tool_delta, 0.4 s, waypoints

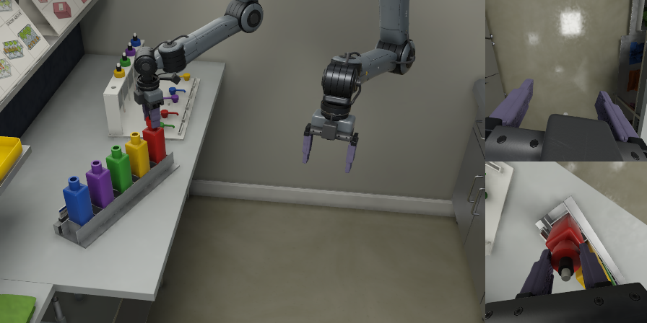R -279 983 1537, 0 100 0, 56 0 -83, 39. L 213 824 1109, -6 99 -16, -94 0 35, 94. Base. Camera 1183, 1 60 80, 100 -1 0

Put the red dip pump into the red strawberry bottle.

R500500502499500596490 L500500500 B500500500
